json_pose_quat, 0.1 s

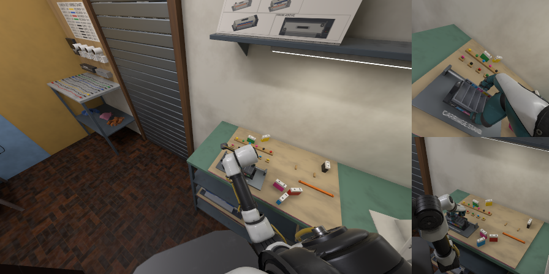R 416 -343 67, 2 1 -100, 64 -77 0, 53, tips 15 13 124, 23 81 126, 6 81 126, -10 43 56, -22 41 51. Base. Camera 75 -30 665, 69 -22 -69, -31 -95 0
{"arm": {"position": [0.416, -0.343, 0.067], "rotation": [0.003, -0.940, -0.341, -0.010], "gripper": 0.053, "thumb": [0.015, 0.013, 0.124], "index": [0.023, 0.081, 0.126], "middle": [0.006, 0.081, 0.126], "ring": [-0.010, 0.043, 0.056], "little": [-0.022, 0.041, 0.051]}, "base": [0.000, 0.000, 0.000]}

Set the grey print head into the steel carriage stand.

{"arm": {"position": [0.415, -0.342, 0.068], "gripper": 0.078, "thumb": [0.016, -0.004, 0.123], "index": [0.023, 0.098, 0.125], "middle": [0.006, 0.097, 0.125], "ring": [-0.010, 0.041, 0.060], "little": [-0.022, 0.040, 0.055]}}
